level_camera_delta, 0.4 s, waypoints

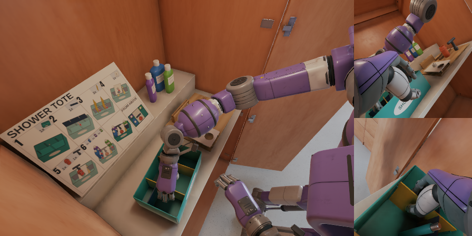R -61 635 208, -1 100 -6, -23 -7 -97, 13, tips 16 33 124, 21 61 126, 4 60 125, -12 60 122. L 129 570 198, -24 81 53, 33 59 -74, 26, tips 15 -27 124, 21 -68 125, 4 -67 125, -13 -67 122. Base. Camera 697, -5 74 67, 100 7 0

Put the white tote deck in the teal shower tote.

R500412500500500500501t499500500i500500500m500500500r500502500 L500500500500500500501t500500500m500500500 B500500500
